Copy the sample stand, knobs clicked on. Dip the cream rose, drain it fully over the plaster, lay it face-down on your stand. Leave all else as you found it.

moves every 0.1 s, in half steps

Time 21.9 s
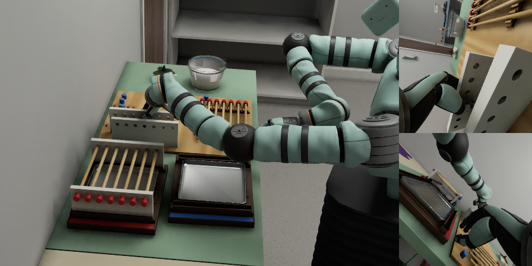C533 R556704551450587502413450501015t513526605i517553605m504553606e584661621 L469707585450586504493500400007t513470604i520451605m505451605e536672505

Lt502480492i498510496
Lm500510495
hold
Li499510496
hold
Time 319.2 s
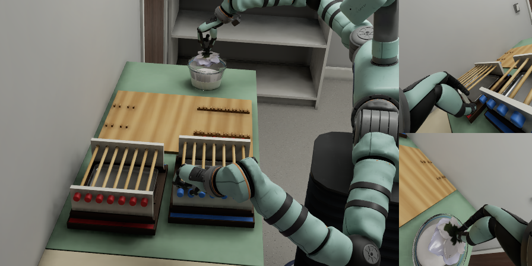C533 R516688674502600499400502507000t513532604i514545606m505537557e610644692 L503690484482588543589533470011t512477604i513443606m505464562e593697442

hold
hold
hold
hold
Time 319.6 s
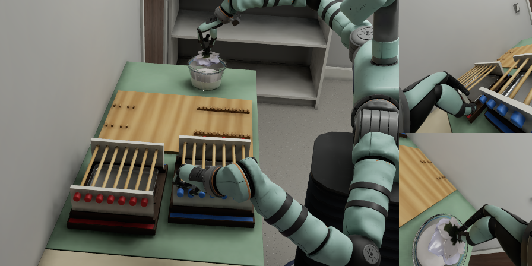C533 R516688674502600499400502507000t513532604i514545606m505537557e610644692 L503690484482588543589533470011t512477604i513443606m505464562e593697442

hold
hold
hold
hold
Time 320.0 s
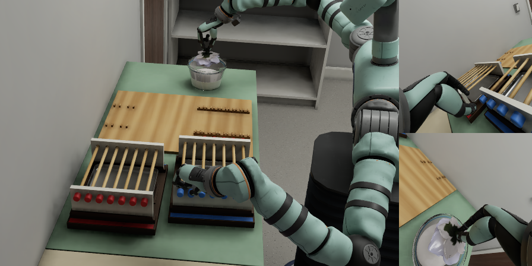C533 R516688674502600499400502507000t513532604i514545606m505537557e610644692 L503690484482588543589533470011t512477604i513443606m505464562e593697442

hold
hold
hold
hold
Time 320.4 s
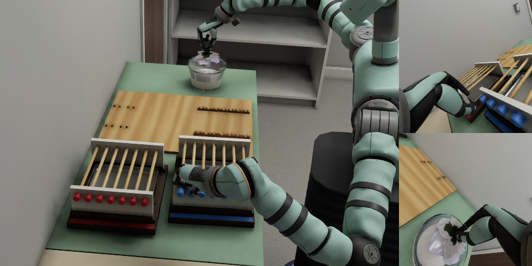C533 R516688674502600499400502507000t513532604i514545606m505537557e610644692 L503690484482588543589533470011t512477604i513443606m505464562e593697442

hold
hold
hold
hold
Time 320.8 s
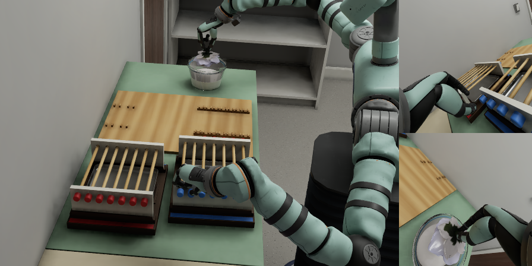C533 R516688674502600499400502507000t513532604i514545606m505537557e610644692 L503690484482588543589533470011t512477604i513443606m505464562e593697442

hold
hold
hold
hold
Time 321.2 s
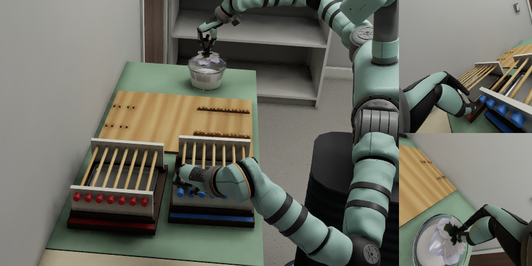C533 R516688674502600499400502507000t513532604i514545606m505537557e610644692 L503690484482588543589533470011t512477604i513443606m505464562e593697442

hold
hold
hold
hold
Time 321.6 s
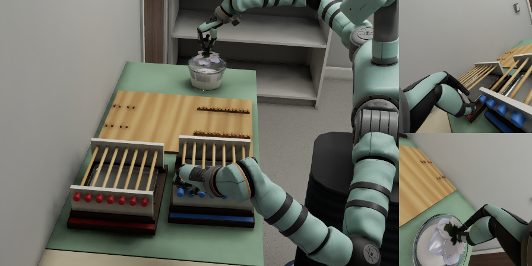C533 R516688674502600499400502507000t513532604i514545606m505537557e610644692 L503690484482588543589533470011t512477604i513443606m505464562e593697442

hold
hold
hold
hold
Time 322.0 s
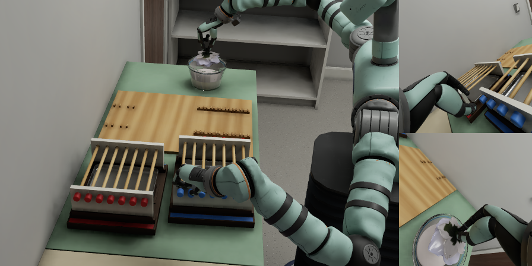C533 R516688674502600499400502507000t513532604i514545606m505537557e610644692 L503690484482588543589533470011t512477604i513443606m505464562e593697442

hold
hold
hold
hold
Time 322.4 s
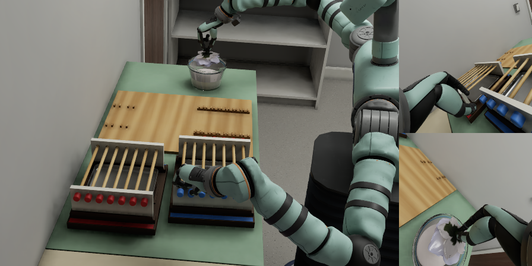C533 R516688674502600499400502507000t513532604i514545606m505537557e610644692 L503690484482588543589533470011t512477604i513443606m505464562e593697442

hold
hold
hold
hold
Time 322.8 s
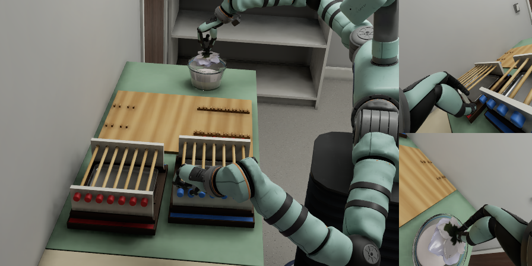C533 R516688674502600499400502507000t513532604i514545606m505537557e610644692 L503690484482588543589533470011t512477604i513443606m505464562e593697442

Rt499505498
hold
hold
hold
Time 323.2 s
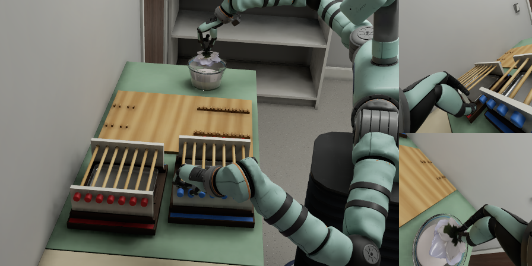C533 R516688674502600499400502507000t512532604i514545606m505537557e610644692 L503690484482588543589533470011t512477604i513443606m505464562e593697442

hold
hold
hold
hold
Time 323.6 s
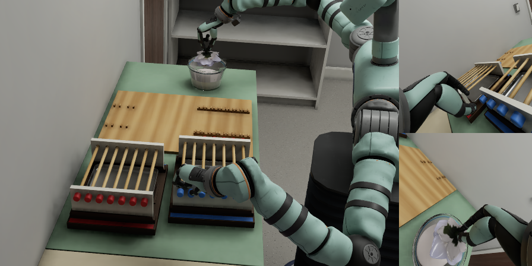C533 R516688674502600499400502507000t512532604i514544606m505537557e610644692 L503690484482588543589533470011t512477604i513443606m505464562e593697442

Rt502505499
hold
hold
hold
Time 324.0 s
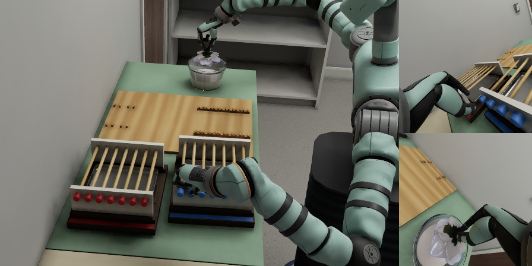C533 R516688674502600499400502507000t513531604i514544606m505537557e610644692 L503690484482588543589533470011t512477604i513443606m505464562e593697442

hold
hold
hold
hold
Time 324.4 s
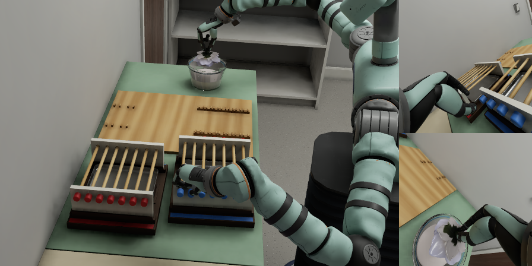C533 R516688674502600499400502507000t513531604i514544606m505537557e610644692 L503690484482588543589533470011t512477604i513443606m505464562e593697442

hold
hold
hold
hold
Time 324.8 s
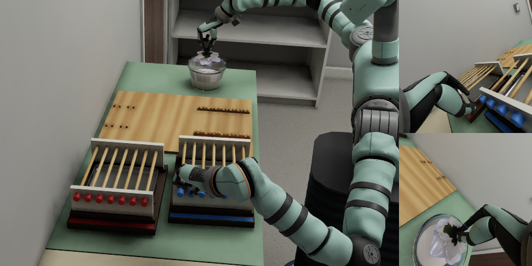C533 R516688674502600499400502507000t513531604i514544606m505537557e610644692 L503690484482588543589533470011t512477604i513443606m505464562e593697442

hold
hold
hold
hold
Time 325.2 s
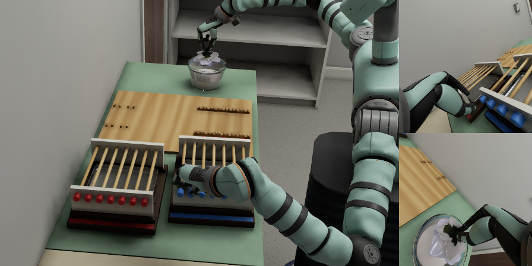C533 R516688674502600499400502507000t513531604i514544606m505537557e610644692 L503690484482588543589533470011t512477604i513443606m505464562e593697442

hold
hold
hold
hold
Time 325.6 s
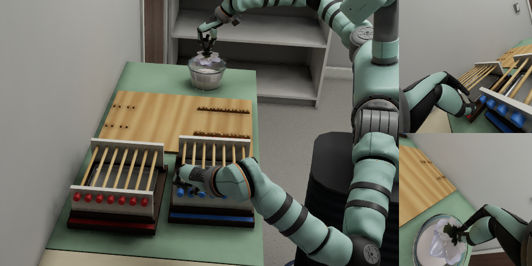C533 R516688674502600499400502507000t513531604i514544606m505537557e610644692 L503690484482588543589533470011t512477604i513443606m505464562e593697442

hold
hold
hold
hold
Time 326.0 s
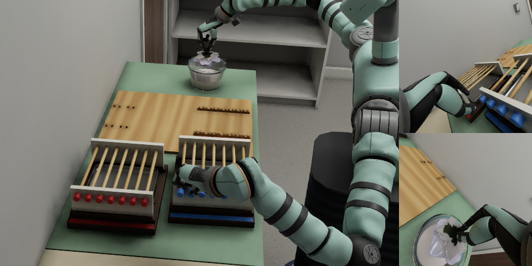C533 R516688674502600499400502507000t513531604i514544606m505537557e610644692 L503690484482588543589533470011t512477604i513443606m505464562e593697442

hold
hold
R504492499
R504488499
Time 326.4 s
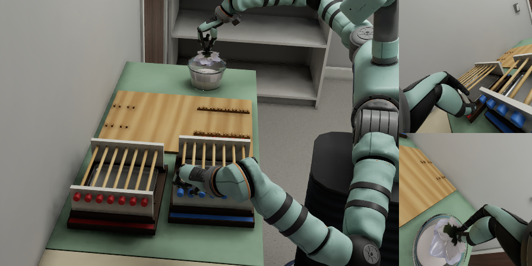C533 R516687674502600499400502507000t513531604i514544606m505537557e611644692 L503690484482588543589533470011t512477604i513443606m505464562e593697442

R502482500
R502476498
R503472493
R504470487
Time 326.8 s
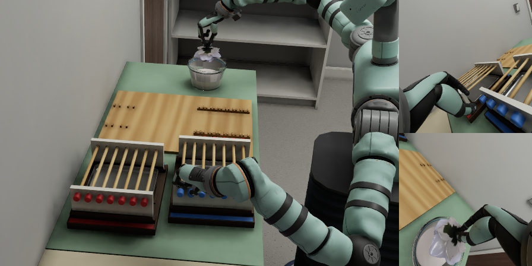C533 R516683673502600499400502507000t513531604i514544606m505537557e610643692 L503690484482588543589533470011t512477604i513443606m505464562e593697442

R504470477
R504472467
R504476457
R505480448500498500500e484484489
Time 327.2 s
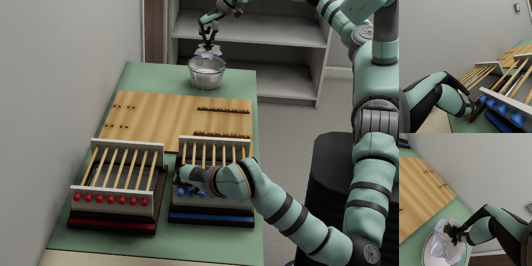C533 R517678664502600499400502506000t513531604i514544606m505537557e609640691 L503690484482588543589533470011t512477604i513443606m505464562e593697442

R505486440500496500500
R506490432500496502500
R505494424498494502500
R505494418498494500500
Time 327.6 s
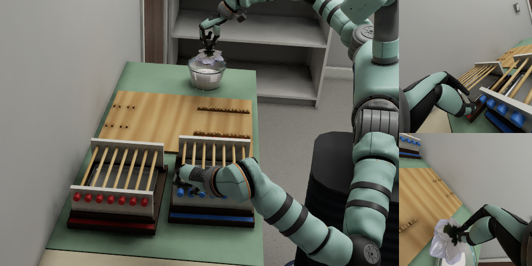C533 R517676648501600499400501503000t513531604i514544606m505537557e605638688 L503690484482588543589533470011t512477604i513443606m505464562e593697442

R507496413500492500500
R506498411500490502500t501507498i501494498
R506496411498490502500i501493498m500500499
R508496411498490502500t501508498
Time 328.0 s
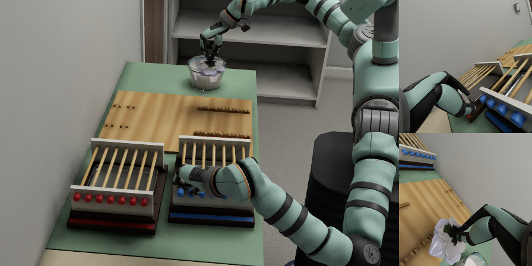C533 R518676628500600499400500496000t513532604i514545606m505537557e596636683 L503690484482588543589533470011t512477604i513443606m505464562e593697442

R508498411498488502500i501492498
R506498411498486502500m500501499
R506496411498486502500
R506496411498488502500t502507498i501494498e457488455
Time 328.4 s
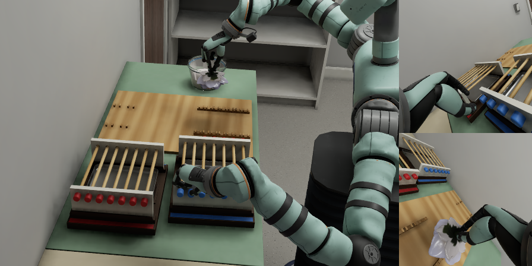C533 R519676608498600499401498486000t513531605i514543606m505537555e587635675 L503690484482588543589533470011t512477604i513443606m505464562e593697442

R508498411498488502500
R508498411498486502500t502508497i501494498
R506496411498486502500t501508497
R507496413498486502500
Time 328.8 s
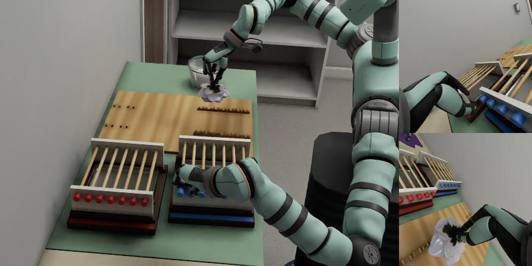C533 R520676587497600498403497476000t513531605i514543605m505538555e578633663 L503690484482588543589533470011t512477604i513443606m505464562e593697442

R509496413501486504500t500506498i500497499
R508496411499488504500m500499501
R506498411498488502500
R507496413498488502500
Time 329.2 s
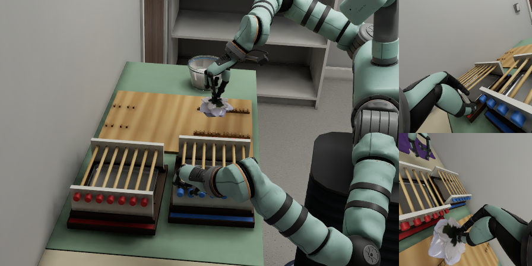C533 R521676567496600498406495466000t513530605i514543605m505537556e570632649 L503690484482588543589533470011t512477604i513443606m505464562e593697442

R507496413498488502500
R507498413498490502500t501508498
R509496413498492502500i501496499
R507496415498492502500t502509497i501495498
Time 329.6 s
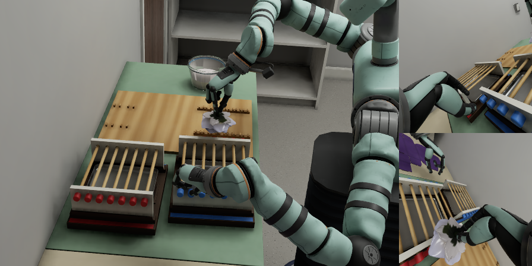C533 R522676547495600497409494460000t513531605i514543606m505537556e566632633 L503690484482588543589533470011t512477604i513443606m505464562e593697442

R506498422498494502500m500501499
R508498430498496502500
R507500438498496502500i501493498
R506504444
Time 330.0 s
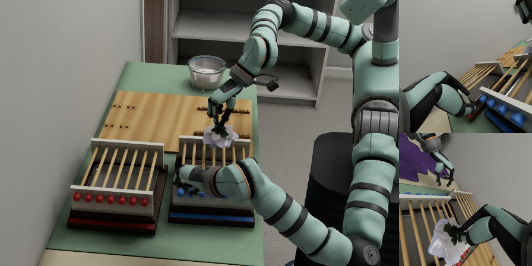C533 R522677531494600497410494457000t513532604i514545606m505538555e565633617 L503690484482588543589533470011t512477604i513443606m505464562e592697442

R506510452
R505514459t500504499i501494498
R505516469m500499501
R504518479
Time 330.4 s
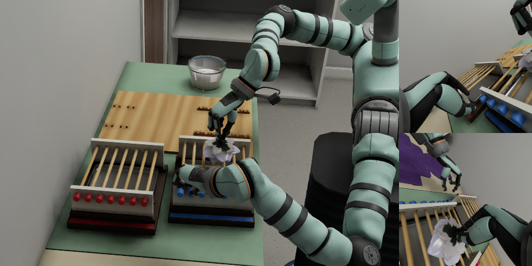C533 R523681522494600497410493457000t513530605i514543605m505537556e565636608 L503690484482588543589533470011t512477604i513443606m505464562e592697442

R504518489i500496499
R503518495
R502514500
R502510502
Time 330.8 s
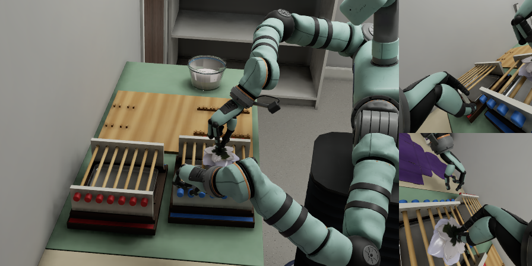C533 R523685521494600497410493457000t513530605i514543606m505537556e565639606 L503690484482588543589533470011t512477604i513443606m505464562e592697442

R504506501
R504504501
hold
hold
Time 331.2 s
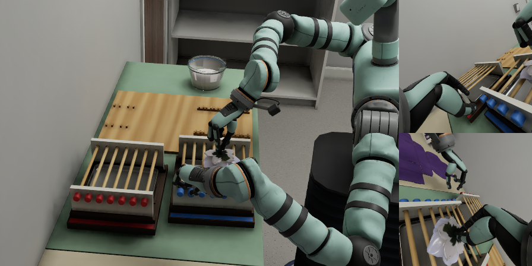C533 R523686521494600497410493457000t513530605i514543606m505537556e565639606 L503690484482588543589533470011t512477604i513443606m505464562e592697442

hold
hold
R503498504
hold
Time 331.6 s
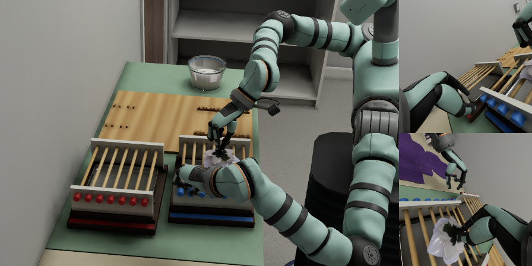C533 R523686521494600497410493457000t513531605i514543606m505537556e565639606 L503690484482588543589533470011t512477604i513443606m505464562e592697442

R503496504
R503496504
hold
hold
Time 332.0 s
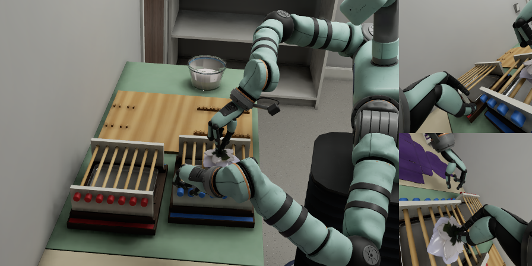C533 R523686521494600497410493457000t513531605i514543606m505537556e565639606 L503690484482588543589533470011t512477604i513443606m505464562e592697442

Rt500503499i500498499 L502480502t501506500i500495500
R503496504t500499500i500501500 L502460502t501511500i500489500
L502446502t500516500i500485500
Rt500499500i499502501 L504438501t500515500i500485500
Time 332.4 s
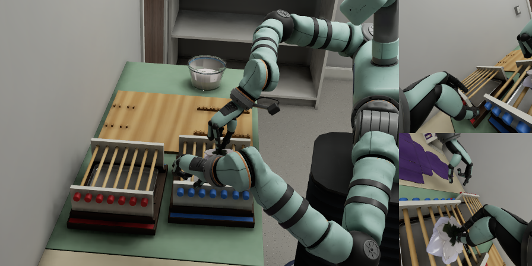C533 R523686522494600497410493457000t513528605i514543605m505537556e565639607 L503682484482588543589533470029t513489605i513432606m505464562e591692440

Rt500499500i499504501 L504446501
R504494501t500498500i499505501 L502462502t500506500
R504480501t500492500i499511500m500500502 L502478502
R502464502t500499499i500503499m500500504
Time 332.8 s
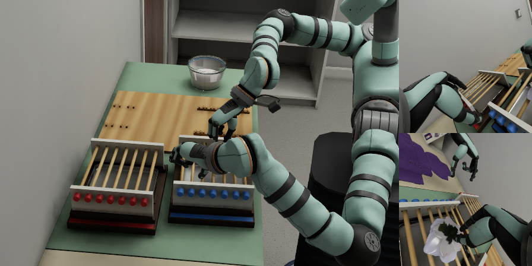C533 R523684522494600497410493457006t513525605i513550606m505537557e565638607 L503675484482588543589533470040t513497605i513424606m505464562e589686438

R502450502t500495499i499507499m500500502
R502442502t500492500i499509500m500500502
R502434502t500486500i499515500m500500502
R503430504t500483500i500517500
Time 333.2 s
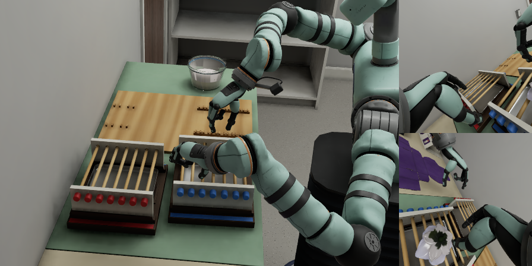C533 R523671522494600497410493457020t513515605i512561606m506536560e567633606 L503675484482588543589533470041t513497605i513424606m505464562e589686438

R504442501t500483500i500517500m500500502
R504460501t500489500m500500502
R502478502t500495500
hold
